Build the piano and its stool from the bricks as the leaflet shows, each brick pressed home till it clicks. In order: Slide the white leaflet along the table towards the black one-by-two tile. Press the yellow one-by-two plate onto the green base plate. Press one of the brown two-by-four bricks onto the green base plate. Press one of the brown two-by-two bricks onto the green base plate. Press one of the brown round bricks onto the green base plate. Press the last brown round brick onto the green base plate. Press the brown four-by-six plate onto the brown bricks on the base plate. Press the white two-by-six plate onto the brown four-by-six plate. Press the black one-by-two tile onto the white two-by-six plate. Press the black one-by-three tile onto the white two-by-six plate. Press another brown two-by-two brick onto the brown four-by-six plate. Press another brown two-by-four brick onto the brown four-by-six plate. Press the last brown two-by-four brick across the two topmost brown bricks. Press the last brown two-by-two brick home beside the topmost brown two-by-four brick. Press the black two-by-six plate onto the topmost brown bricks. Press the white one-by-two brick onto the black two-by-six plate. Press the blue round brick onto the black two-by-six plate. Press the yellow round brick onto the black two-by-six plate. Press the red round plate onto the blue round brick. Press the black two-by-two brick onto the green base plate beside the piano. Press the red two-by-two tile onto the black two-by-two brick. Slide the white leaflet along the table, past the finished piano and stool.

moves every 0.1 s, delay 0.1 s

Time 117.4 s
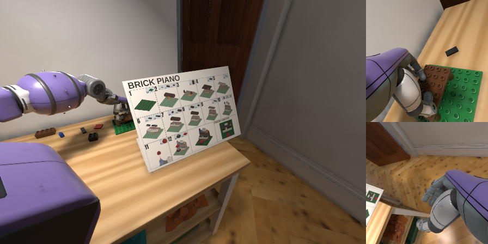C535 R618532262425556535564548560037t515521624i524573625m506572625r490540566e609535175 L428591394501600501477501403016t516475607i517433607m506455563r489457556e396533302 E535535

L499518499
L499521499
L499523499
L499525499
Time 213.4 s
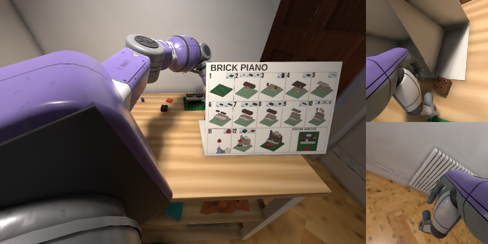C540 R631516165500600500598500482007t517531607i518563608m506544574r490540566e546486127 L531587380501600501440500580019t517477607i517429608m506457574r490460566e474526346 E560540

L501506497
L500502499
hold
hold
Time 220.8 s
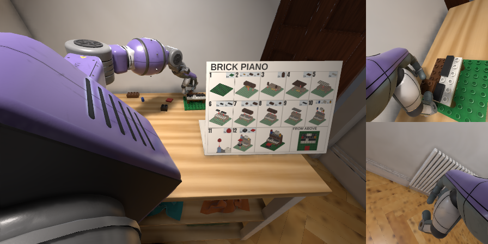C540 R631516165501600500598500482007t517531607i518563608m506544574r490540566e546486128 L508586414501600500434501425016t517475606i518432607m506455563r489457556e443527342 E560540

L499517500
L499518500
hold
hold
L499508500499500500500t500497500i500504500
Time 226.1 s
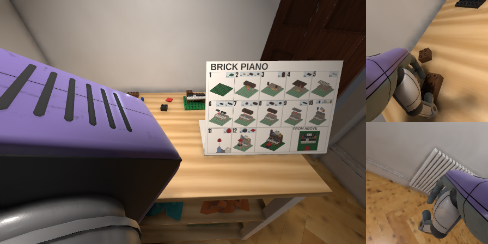C540 R631516165500600500598500482007t517531607i518563608m506544574r490540566e546486127 L377593314500600500584500446018t516477606i517430607m506457573r490460565e422590247 E560540

L500500500t500501500i500499500
hold
Lt500497500i500503500
Lt501495500i501505500
hold
Li501505500
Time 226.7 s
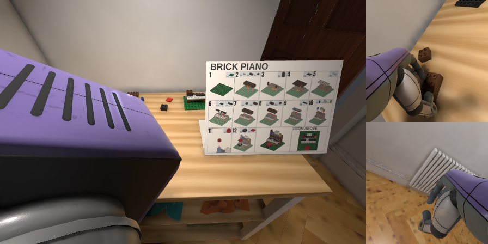C540 R631515165500600500598500482007t517531607i518563608m506544574r490540566e546486127 L377593313500600500584500446015t517475607i517432608m506457574r490460566e423591247 E560540

Lt500500499i500502499r500500499
Lt500497498i500504498m500500497r500500497
Lt500495498i500505498
L500498500m500500497r500500497
L501494501t500494498i501506498m500500497r500500497
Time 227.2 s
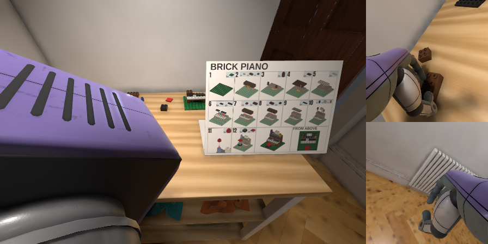C540 R631515165500600500598500482007t517531607i518563608m506544574r490540566e546486127 L377593313500600500584500446015t517475607i517433608m506457572r490460563e422591247 E560540

L503486506500503501500m500500497r500500497
L508480513500507501500m500500497r500500497
L519481523500513499500t500495498m500500497r500499497
L530485532501518498500t500497499i500504499m500500497
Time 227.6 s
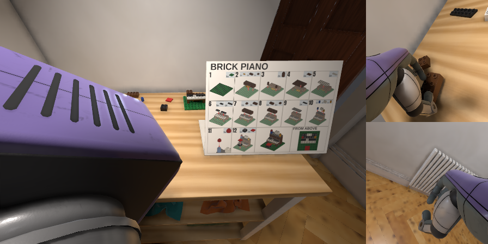C540 R631515165500600500598500482007t517531607i518563608m506544574r490540566e546486127 L380586318499600500580501439015t517475607i517433608m506457568r490459560e419589250 E560540

L536489536501521498500t500498499m500499498r500499499
L539490537501522498500m500499500r500499500
L539490535501520498500r500500501e489493523
L541490535501519499500t500497499i501504498e481482516
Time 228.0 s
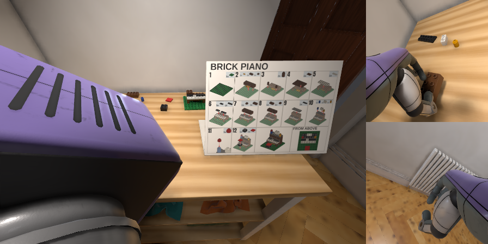C540 R631515165500600500598500482007t517531607i518563608m506544574r490540566e546486127 L396581333502600501557499418015t517475607i517433608m506456566r490458558e414587260 E560540

L542489534501518499500t500496498e475472511
L542489532500517498500i501505497m500500499r500499499e473466513
L543490531500516498500t501495498i501506498m500500498r500499498e479470523
L544491530500515498500i501507497m500500497e489482532
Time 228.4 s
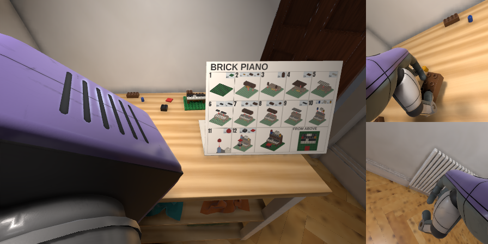C540 R631516165501600500598500482007t517531607i518563608m506544574r490540566e546486127 L412577346503600500536499407015t517475607i517433608m506456566r490458559e404576267 E560540

L545491530501515499500m500499498r500499498
L545491529501514499500t500494498
L547492529501513500500
L546494528501513500500
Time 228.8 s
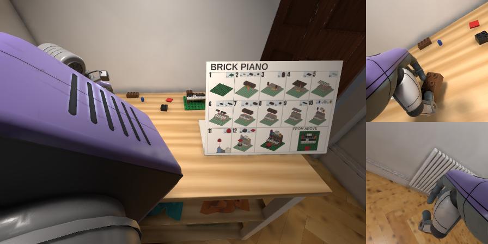C540 R631516165500600500598500482007t517531607i518563608m506544574r490540566e546486127 L434573361504600499511498401016t518475607i517433608m506455563r490457556e401569283 E560540

L546495528501513500500
L545496528501512500500
L545497528501512500500
L545497528501511501500
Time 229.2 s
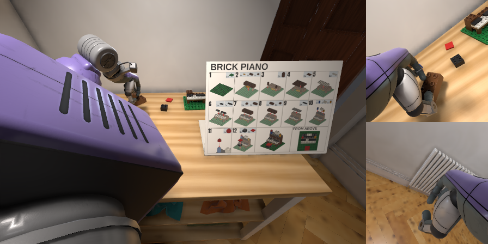C540 R631516165500600500598500482007t517531607i518563608m506544574r490540566e546486127 L455571373503600499492499400016t517475607i517433608m506455563r490457556e405563302 E560540

L547497529501512501500
L547498529501512500500
L547499530501513500500
L546499530501513500500
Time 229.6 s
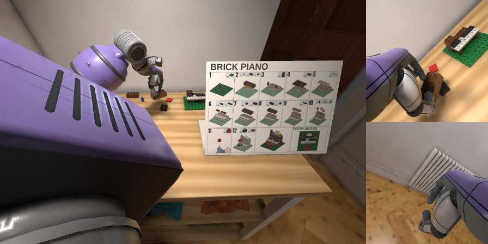C540 R631516165500600500598500482007t517531607i518563608m506544574r490540566e546486127 L475570386501600499474499403016t517475607i517433608m506455563r490457556e413554318 E560540

L545500530501513500500
L545502530501513500500
L544503530501513500500
L545504531501513499500
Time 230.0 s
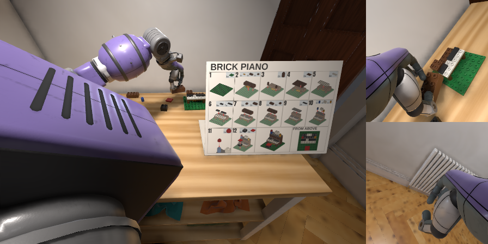C540 R631516165501600500598500482007t517531607i518563608m506544574r490540566e546486127 L496571399500600499455499411016t517475607i517433608m506455563r490457556e424542332 E560540

L542508530501513499500
L541511530501513499500
L534514525501510499500
L527516520502508499500
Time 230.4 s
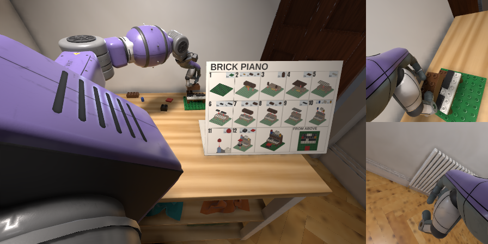C540 R631516165501600500598500482007t517531607i518563608m506544574r490540566e546486127 L514574411499600499439499421016t517475607i517433608m506455563r490457556e442524341 E560540

L517519513501506499500
L508519507
L502512503t499495498i501506498m500500499
L500505501t499497498i501504498m500501500
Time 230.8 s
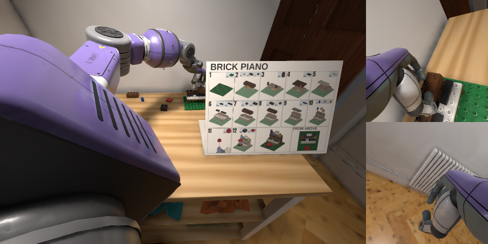C540 R631516165500600500598500482007t517531607i518563608m506544574r490540566e546486127 L520582416500600500434500425016t517475607i517433608m506455563r490457556e454521344 E560540

Lt499498499m500501502r500501502
Li501504499m500501503r500501503
Lm500500503r500501503
Lm500500502r500501502
